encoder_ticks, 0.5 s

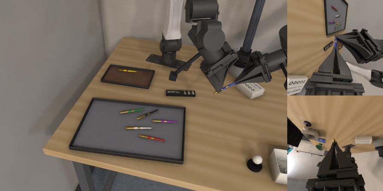R joints 35 4 103 53 56 -86, 330 -42 928, -9 62 -78, -82 -49 -30, 5. L joints 51 -24 147 -3 76 -112, 294 10 949, 34 -80 -49, -3 -53 85, 3. Camera 958 12 1398, -69 -33 -64, -43 90 0
2441,2095,3217,2657,2682,1072,5,2624,1774,3726,2014,2907,779,3

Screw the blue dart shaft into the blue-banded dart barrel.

2441,2095,3217,2656,2682,1072,1,2624,1774,3725,2020,2909,814,16
